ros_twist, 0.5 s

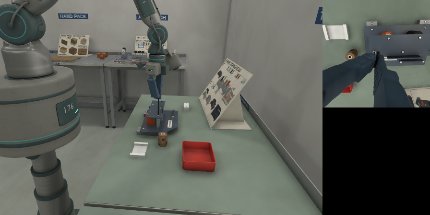R 490 125 1024, 0 0 -100, 28 96 0, 4. Base. Camera 615 -716 1324, -12 92 -38, 99 13 1

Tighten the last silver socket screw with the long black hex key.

twist: {linear: {x: 0.000, y: -0.001, z: 0.028}, angular: {x: 0.00, y: -0.01, z: 0.44}}
gripper: {position: 0.000}
cmd_vel: {linear: {x: 0.000, y: 0.000}, angular: {z: 0.000}}
